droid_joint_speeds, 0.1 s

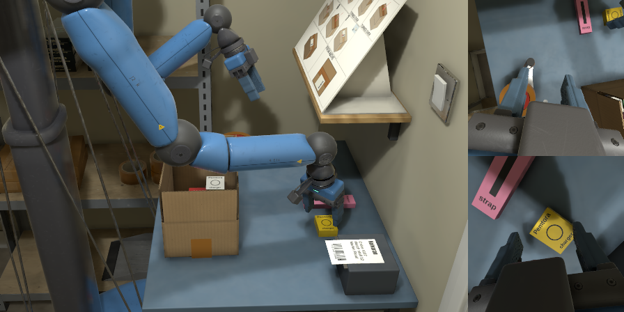R joints -10 19 68 9 -76 -37, 579 -87 48, 17 19 -97, 73 -69 -1, 72. L joints 5 -11 138 12 -99 -20, 426 197 255, 47 -17 -86, -34 -94 0, 47. Torso joints 784. Base. Camera 311 -1073 834, 4 85 -53, 100 -4 1

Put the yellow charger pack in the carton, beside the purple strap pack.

[0.10, 0.19, -0.29, 0.21, -0.12, -1.40, 0.23, 0.00, 0.00, 0.01, 0.00, 0.00, 0.00, 0.50, 0.000, 0.000, 0.000, 0.00]
